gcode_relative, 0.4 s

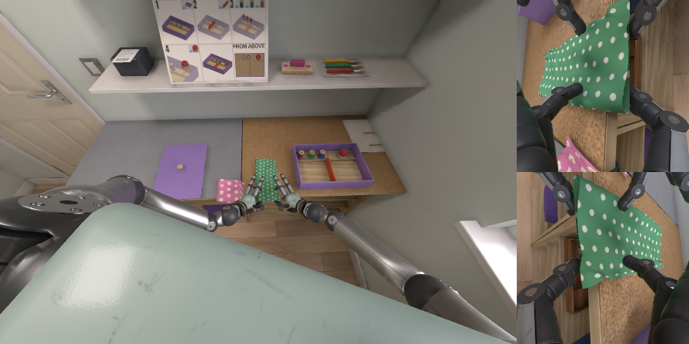R 495 54 7, 36 76 -55, 62 24 74, 49, tips 0 -35 145, 23 103 129, 0 32 146, -23 103 129. L 467 135 4, 77 -30 -56, -63 -23 -74, 48, tips 0 34 145, 23 -100 131, 0 -32 147, -23 -103 129. Base. Head 19 57. Camera 120 23 799, 51 17 -84, 32 -95 0

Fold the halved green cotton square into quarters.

T1 G91 G1 X-3.6 Y-1.9 Z0.3 A0.0 B0.0 C0.0 S34.3
T1 M100 (thumb) 0.0 5.2 0.1
T1 M100 (middle) 0.0 -5.7 0.0
T2 G91 G1 X-5.2 Y-1.6 Z1.0 A0.0 B0.0 C0.0 S33.1
T2 M100 (thumb) 0.0 -6.2 0.1
T2 M100 (middle) 0.0 5.7 0.1
